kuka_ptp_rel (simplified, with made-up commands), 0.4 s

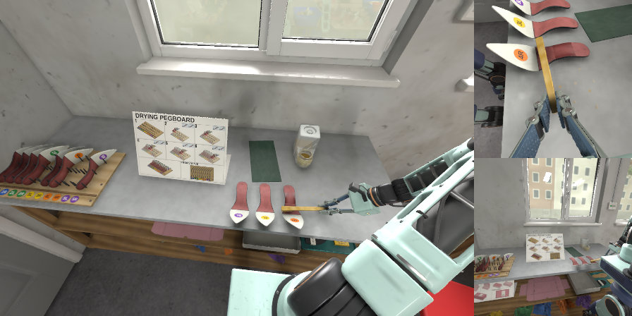R joints 51 56 7 104 33 48 10, 393 -172 38, 12 59 -80, 98 5 18, 13. Torso joints 408. Base. Head 6 49. Camera -2 143 762, 66 7 -75, 10 -99 0

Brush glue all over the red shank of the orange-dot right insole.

PTP_REL {A1 0.45, A2 1.17, A3 -1.04, A4 -3.12, A5 -0.89, A6 1.93, A7 0.18}
GRIP(9.3)
